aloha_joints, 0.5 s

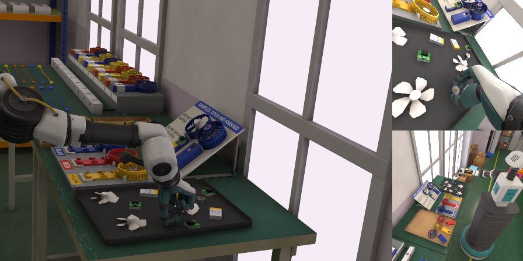R joints 9 56 63 84 -58 -53, 406 -593 21, 0 0 -100, 93 35 0, 20, tips 15 29 125, 24 63 126, 6 64 125, -10 40 66, -21 39 60. Torso joints 454. Base. Camera -484 -1575 645, 67 69 -28, 73 -67 9
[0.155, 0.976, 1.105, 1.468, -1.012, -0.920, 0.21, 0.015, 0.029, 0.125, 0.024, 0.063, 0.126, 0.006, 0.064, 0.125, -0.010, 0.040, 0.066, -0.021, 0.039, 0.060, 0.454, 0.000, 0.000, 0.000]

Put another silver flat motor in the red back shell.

[0.144, 0.985, 1.122, 1.472, -1.009, -0.906, 0.04, 0.016, 0.039, 0.122, 0.023, 0.059, 0.125, 0.006, 0.062, 0.124, -0.010, 0.040, 0.064, -0.021, 0.039, 0.058, 0.454, 0.000, 0.000, 0.000]
